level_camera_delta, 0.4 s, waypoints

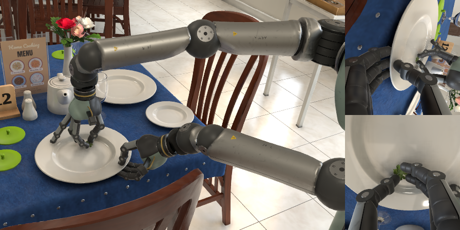R -191 705 948, 0 100 -1, -88 0 -47, 8, tips 0 -13 145, 23 5 146, 0 13 146, -23 91 139. L -76 693 846, -76 59 28, -55 -81 22, 1, tips 0 -7 141, 23 -26 145, 0 -26 146, -23 -26 146. Camera 731, 5 53 84, 100 -9 0

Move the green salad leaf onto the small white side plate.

R501483500500500500492t500509497i500496498m500493498r500494504 L500500500500500500499t500499500i500502499m500502499r500502499
